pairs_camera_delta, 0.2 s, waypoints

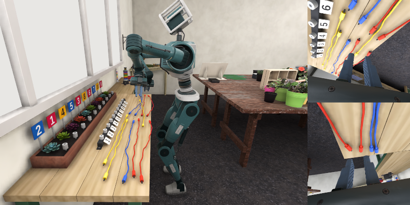R -68 -117 1512, -12 53 84, -98 5 -17, 21. L -104 -51 1116, 2 98 -20, 95 5 31, 21. Base. Camera 466, 1 -94 -33

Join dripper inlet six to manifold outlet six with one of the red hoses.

R: position x=+5 y=+4 z=+4 rotation rx=+0.0 ry=-2.4 rz=-0.8 | L: position x=+16 y=+24 z=+12 rotation rx=-3.1 ry=+9.3 rz=+0.4 | base forward=+0 left=+0 turn_left=+0.0
